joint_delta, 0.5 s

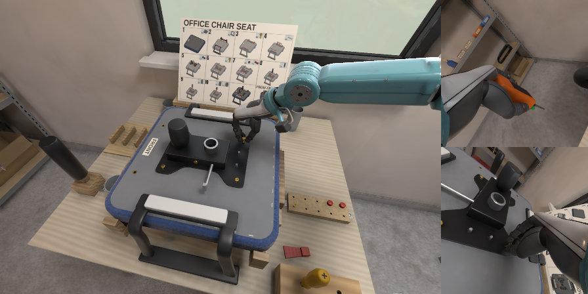R joints 106 45 -110 102 87 -38 10, 533 -136 246, 0 0 -100, 64 77 0, 3, tips 15 37 125, 24 55 126, 6 55 125. L joints 70 58 -41 66 37 -80 43, 583 599 300, -2 5 -100, -67 -74 -2, 35, tips 21 -20 124, 24 -71 126, 6 -69 125. Torso joints 291. Base. Camera 152 -11 644, 66 -9 -75, -14 -99 0

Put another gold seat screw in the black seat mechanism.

R491498498497491507503497t500503499i499498499m500499499 L501501500501500498500485t500458483i497524492m500520492
